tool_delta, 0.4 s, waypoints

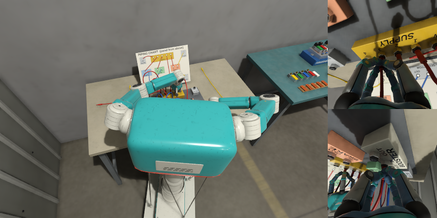R 180 1004 767, -62 73 29, -71 -36 -60, 0, tips 0 1 120, 7 0 123, 0 14 121, -11 0 120. L 97 1002 972, -1 94 34, -72 23 -65, 4, tips 0 6 122, 8 0 121, 0 -12 123, -9 0 122. Base. Camera 1075, 1 79 62, 100 -1 0

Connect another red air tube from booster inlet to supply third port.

R499499501500501500500t500520482i464500464m500467472r530500474 L499500501500501500496t500475480i467500470m500539466r536500467 B500500500
